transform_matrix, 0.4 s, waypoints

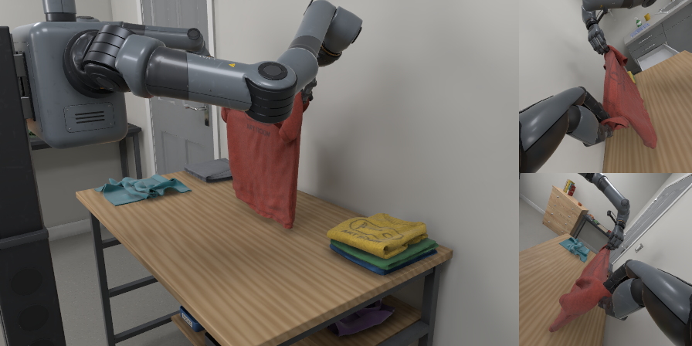R 597 -165 1188, 1 16 -99, 8 98 16, 0, tips 18 42 122, 25 59 124, 6 57 124, -13 51 121. L 589 213 1137, 6 -16 -99, -36 92 -17, 0, tips 15 -39 123, 24 -52 125, 6 -51 126, -13 -48 121. Base. Camera -201 -1061 1335, 56 78 -29, 81 -59 -2
right matrix: -0.997 0.082 0.012 0.597 0.083 0.984 0.157 -0.165 0.001 0.158 -0.987 1.188; gripper: 0.000; thumb: 0.018 0.042 0.122; index: 0.025 0.059 0.124; middle: 0.006 0.057 0.124; ring: -0.013 0.051 0.121
left matrix: -0.930 -0.364 0.057 0.589 -0.369 0.915 -0.163 0.213 0.007 -0.172 -0.985 1.137; gripper: 0.000; thumb: 0.015 -0.039 0.123; index: 0.024 -0.052 0.125; middle: 0.006 -0.051 0.126; ring: -0.013 -0.048 0.121
base: 0.000 0.000 0.000

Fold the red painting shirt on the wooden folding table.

right matrix: -0.997 0.081 0.012 0.597 0.082 0.984 0.157 -0.166 0.001 0.158 -0.987 1.229; thumb: 0.023 0.076 0.102; index: 0.023 0.036 0.114; middle: 0.006 0.044 0.118; ring: -0.013 0.052 0.121
left matrix: -0.929 -0.365 0.057 0.589 -0.369 0.915 -0.162 0.213 0.007 -0.172 -0.985 1.177; thumb: 0.023 -0.079 0.101; index: 0.022 -0.028 0.112; middle: 0.006 -0.035 0.117
